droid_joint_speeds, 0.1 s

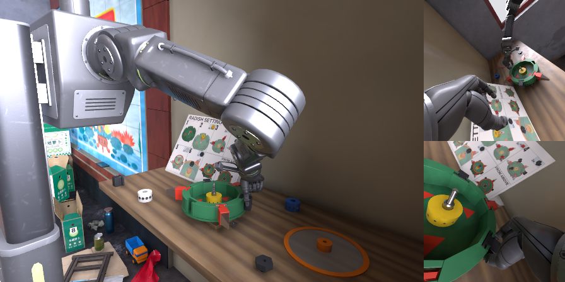R joints 18 74 -55 118 33 -35 33, 406 -287 65, 2 -5 -100, 89 45 -1, 14, tips 12 20 104, 12 56 106, 6 38 53, -8 35 48, -18 35 43. L joints 96 52 -86 110 111 -63 -24, 460 103 357, -1 0 -100, -17 99 0, 26, tips 13 -12 105, 13 -65 105, 5 -36 62, -8 -34 55, -18 -33 49. Torso joints 809. Base. Camera -192 -699 407, 71 67 -21, 69 -72 2

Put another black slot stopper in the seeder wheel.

[-0.01, 0.00, 0.00, 0.00, -0.01, 0.01, 0.00, 0.81, -0.002, -0.011, 0.001, -0.001, 0.013, -0.001, 0.000, 0.000, 0.000, 0.000, 0.000, 0.000, 0.000, 0.000, 0.000, -0.39, 0.49, -0.10, 0.50, -0.14, 0.21, -0.24, 0.62, 0.000, 0.000, 0.000, 0.002, -0.012, 0.000, 0.002, -0.004, 0.010, 0.000, 0.000, 0.000, 0.000, 0.000, 0.000, 0.001, 0.000, 0.000, 0.00]
